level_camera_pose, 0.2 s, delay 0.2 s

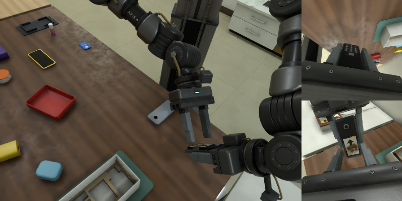R 166 444 266, 23 53 -82, -89 -24 -40, 46. L 181 460 223, -40 82 41, -89 -24 -39, 49. Base. Camera 588, 7 77 64, 100 -10 0
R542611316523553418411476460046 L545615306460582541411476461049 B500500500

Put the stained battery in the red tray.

R543614313523553418412476460009 L545615306460582541411476461040
